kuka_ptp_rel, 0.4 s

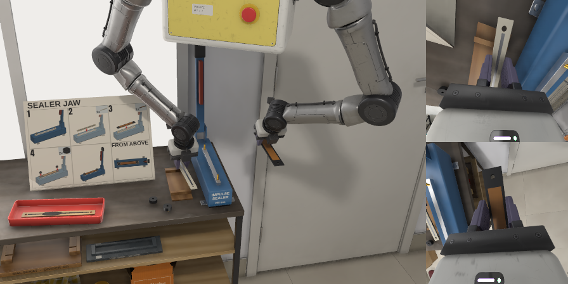R joints 12 32 -77 99 -13 -50 -119, 307 -75 154, 51 27 -82, 46 -89 0, 33. L joints 25 32 -107 89 4 -65 -44, 215 199 61, 25 17 -95, 57 -82 0, 21. Torso joints 692. Base. Camera -1198 -265 979, 85 21 -49, 26 -97 3

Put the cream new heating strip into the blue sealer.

R: PTP_REL {A1 0.00, A2 0.12, A3 0.01, A4 0.08, A5 0.02, A6 0.00, A7 -0.01}
R: GRIP(24.6)
L: PTP_REL {A1 3.43, A2 2.15, A3 0.91, A4 13.72, A5 2.49, A6 -10.49, A7 -3.34}
L: GRIP(11.9)
